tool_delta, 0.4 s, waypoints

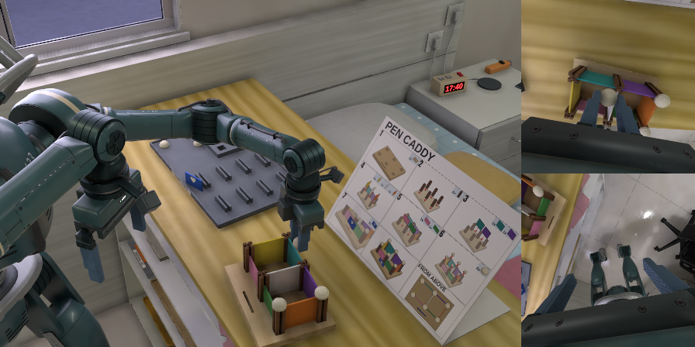R -217 649 663, 0 100 0, -37 0 -93, 110. L 84 841 884, 0 100 1, 36 1 -93, 25. Base. Camera 980, 0 60 80, 100 -1 0

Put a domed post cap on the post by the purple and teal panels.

R500500500 L506520516499501501475 B500500500
